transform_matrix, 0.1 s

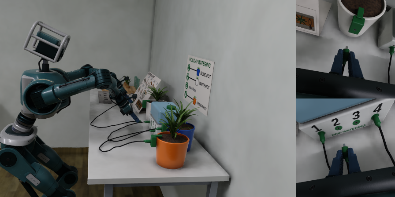R 563 -29 69, 67 -3 -75, -6 -100 -1, 13. L 546 217 127, 67 4 -74, 6 -100 1, 13. Base. Camera 284 -1628 584, 20 95 -23, 98 -18 8
right matrix: 0.744 -0.062 0.666 0.563 -0.053 -0.998 -0.035 -0.029 0.667 -0.009 -0.745 0.069; gripper: 0.013
left matrix: 0.735 0.063 0.675 0.546 0.050 -0.998 0.039 0.217 0.676 0.005 -0.737 0.127; gripper: 0.013
base: 0.000 0.000 0.000

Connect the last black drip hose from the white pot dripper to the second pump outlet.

right matrix: 0.745 -0.021 0.667 0.571 -0.023 -1.000 -0.005 -0.020 0.667 -0.011 -0.745 0.048; gripper: 0.000
left matrix: 0.738 0.012 0.675 0.551 0.029 -0.999 -0.014 0.212 0.675 0.030 -0.738 0.118; gripper: 0.000
